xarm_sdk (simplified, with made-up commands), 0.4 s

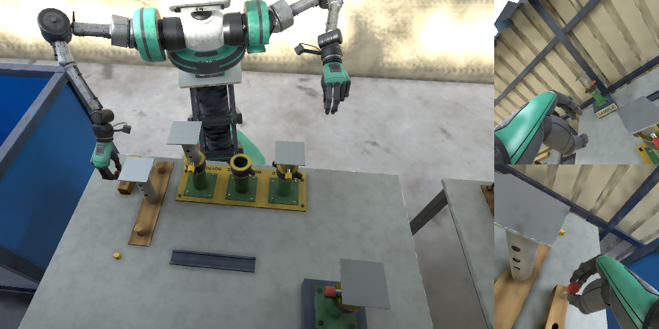R 464 -384 119, 5 13 -99, 91 -41 -1, 14, tips 15 33 125, 24 63 125, 6 61 126, -9 40 59, -21 40 54. L 493 376 393, 48 -4 -88, -87 8 -48, 34, tips 15 -22 125, 24 -72 126, 6 -71 126, -10 -40 66, -22 -39 60. Base. Camera 1170 45 1074, -58 6 -81, 12 99 -1
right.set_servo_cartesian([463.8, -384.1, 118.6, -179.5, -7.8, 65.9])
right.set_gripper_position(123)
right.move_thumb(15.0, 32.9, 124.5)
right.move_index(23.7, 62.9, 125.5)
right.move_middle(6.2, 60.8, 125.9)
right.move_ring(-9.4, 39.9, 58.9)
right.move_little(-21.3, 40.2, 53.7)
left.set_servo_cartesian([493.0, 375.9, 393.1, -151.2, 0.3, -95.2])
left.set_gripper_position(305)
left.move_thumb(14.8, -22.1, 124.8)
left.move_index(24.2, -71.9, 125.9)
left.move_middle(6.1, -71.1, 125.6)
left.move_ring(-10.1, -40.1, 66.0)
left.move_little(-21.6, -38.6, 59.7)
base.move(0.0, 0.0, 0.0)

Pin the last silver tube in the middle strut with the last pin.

right.set_servo_cartesian([463.7, -383.9, 168.4, -180.1, -7.8, 66.0])
right.set_gripper_position(0)
right.move_thumb(16.4, 48.6, 119.7)
right.move_index(22.8, 54.5, 123.7)
right.move_middle(5.9, 52.9, 122.8)
right.move_ring(-9.4, 40.9, 57.3)
right.move_little(-21.4, 41.3, 51.3)
left.set_servo_cartesian([494.6, 315.3, 399.2, -151.2, 0.3, -95.2])
left.set_gripper_position(627)
left.move_thumb(14.7, -3.8, 124.8)
left.move_index(23.2, -90.5, 126.0)
left.move_middle(6.2, -90.4, 125.6)
left.move_ring(-10.2, -40.1, 66.0)
left.move_little(-21.4, -38.5, 59.7)
base.move(-0.1, -0.2, 0.0)
